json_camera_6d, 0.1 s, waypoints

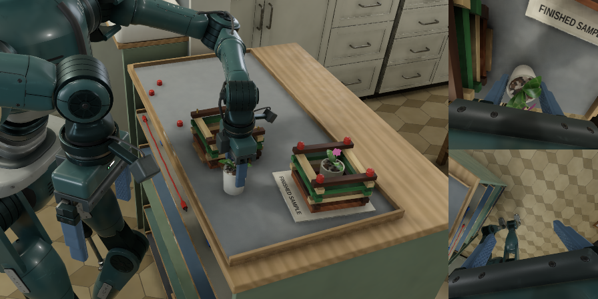R -168 97 665, -5 79 61, -31 57 -76, 110. L 25 54 1114, -4 79 62, 33 59 -73, 56. Base. Camera 781, 5 -79 -61
{"right": {"position": [-0.168, 0.097, 0.665], "rotation": [0.948, 0.228, -0.222, -0.315, 0.567, -0.761], "gripper": 0.110}, "left": {"position": [0.025, 0.054, 1.114], "rotation": [0.941, -0.174, 0.289, 0.334, 0.594, -0.732], "gripper": 0.056}, "base": [0.000, 0.000, 0.000]}

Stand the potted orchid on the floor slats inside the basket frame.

{"right": {"position": [-0.168, 0.097, 0.665], "rotation": [0.948, 0.228, -0.222, -0.315, 0.567, -0.761], "gripper": 0.110}, "left": {"position": [0.025, 0.053, 1.114], "rotation": [0.938, -0.174, 0.300, 0.343, 0.591, -0.730], "gripper": 0.051}, "base": [0.000, 0.000, -0.001]}
